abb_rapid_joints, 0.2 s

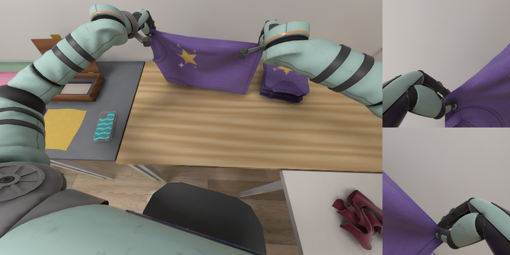R joints 81 43 -60 101 46 -92 103, 647 -76 247, 51 0 -86, 86 0 51, 1, tips 15 35 103, 19 49 106, 8 48 106. L joints 51 67 -28 105 50 -64 67, 645 311 248, 50 0 -87, -87 0 -50, 0, tips 17 -37 104, 18 -49 106, 3 -40 103. Torso joints 213. Base. Head 15 52. Camera 147 20 537, 45 16 -88, 25 -97 -4
T_ROB_R: MoveAbsJ [80.9,43.5,-59.9,101.2,45.5,-91.9,103.1], vmax, fine, tool0;
T_ROB_R: g_MoveTo 0.9;
T_ROB_R: Set_thumb [15.2,35.0,103.3];
T_ROB_R: Set_index [19.0,49.3,106.1];
T_ROB_R: Set_middle [8.1,47.8,105.7];
T_ROB_L: MoveAbsJ [50.9,67.2,-27.9,104.7,50.2,-64.2,66.9], vmax, fine, tool0;
T_ROB_L: g_MoveTo 0.0;
T_ROB_L: Set_thumb [16.6,-36.6,103.7];
T_ROB_L: Set_index [17.9,-49.3,106.4];
T_ROB_L: Set_middle [3.0,-40.3,102.9];
Set_torso [213.2];
Set_base [0.0,0.0,0.0];
Set_head [14.8,52.4];

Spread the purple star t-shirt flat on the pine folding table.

T_ROB_R: MoveAbsJ [78.6,43.7,-60.1,104.8,44.6,-94.6,105.7], vmax, fine, tool0;
T_ROB_R: g_MoveTo 0.0;
T_ROB_R: Set_thumb [17.9,67.5,83.2];
T_ROB_R: Set_index [15.6,23.3,92.2];
T_ROB_R: Set_middle [4.2,34.5,98.3];
T_ROB_L: MoveAbsJ [47.1,68.2,-27.0,108.2,48.2,-64.1,69.3], vmax, fine, tool0;
T_ROB_L: Set_thumb [18.1,-70.1,81.8];
T_ROB_L: Set_index [15.9,-20.5,91.1];
T_ROB_L: Set_middle [3.7,-33.7,98.7];
